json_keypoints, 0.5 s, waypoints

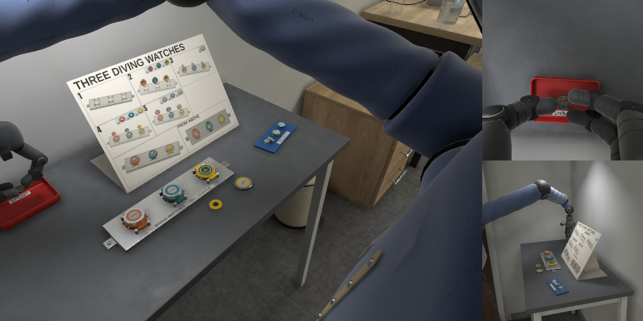R 859 224 954, -1 0 -100, 0 100 0, 13, tips 0 -19 159, 15 17 160, -15 17 160. Base. Camera 109 281 1511, 51 -56 -65, -74 -68 0
{"arm": {"points": [860.7, 223.8, 1074.1, 858.9, 207.4, 954.2, 859.0, 240.2, 954.2], "thumb": [0.0, -18.7, 158.9], "index": [15.2, 16.6, 160.2], "middle": [-15.2, 16.6, 160.2]}, "base": [0.0, 0.0, 0.000]}

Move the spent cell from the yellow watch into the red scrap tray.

{"arm": {"points": [890.2, 235.8, 1041.8, 890.1, 226.3, 921.8, 890.1, 246.3, 921.9], "thumb": [0.0, -13.9, 156.5], "index": [15.2, 12.6, 158.3], "middle": [-15.2, 12.6, 158.3]}, "base": [0.1, -0.1, 0.001]}
